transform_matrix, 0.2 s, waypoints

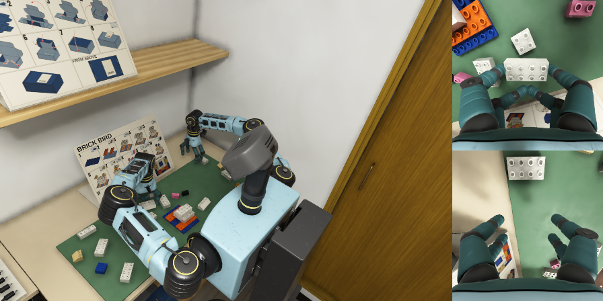R 589 -361 90, 0 0 -100, -100 3 0, 72, tips 18 -44 131, 19 44 131, -19 44 131, -19 -44 131. L 524 -15 63, 0 0 -100, 40 92 0, 57, tips 19 34 130, 19 -38 131, -19 -6 124, -19 5 124. Base. Camera -182 543 1027, 43 -68 -59, -78 -61 14
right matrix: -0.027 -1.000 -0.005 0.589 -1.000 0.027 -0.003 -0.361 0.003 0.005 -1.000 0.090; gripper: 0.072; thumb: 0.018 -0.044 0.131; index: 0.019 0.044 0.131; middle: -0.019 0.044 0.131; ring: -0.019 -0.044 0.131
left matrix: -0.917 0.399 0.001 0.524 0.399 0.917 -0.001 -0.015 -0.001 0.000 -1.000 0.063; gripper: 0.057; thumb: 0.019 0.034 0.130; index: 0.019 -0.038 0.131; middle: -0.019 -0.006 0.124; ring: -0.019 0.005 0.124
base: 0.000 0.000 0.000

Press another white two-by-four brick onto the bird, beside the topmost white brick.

right matrix: -0.027 -1.000 -0.004 0.589 -1.000 0.027 -0.002 -0.361 0.002 0.004 -1.000 0.090; thumb: 0.018 -0.043 0.131; ring: -0.019 -0.043 0.131
left matrix: -0.972 0.234 0.000 0.485 0.234 0.972 0.001 -0.053 0.000 0.001 -1.000 0.078; gripper: 0.042; thumb: 0.019 0.008 0.123; index: 0.019 0.005 0.116; middle: -0.019 0.002 0.120; ring: -0.019 -0.004 0.119
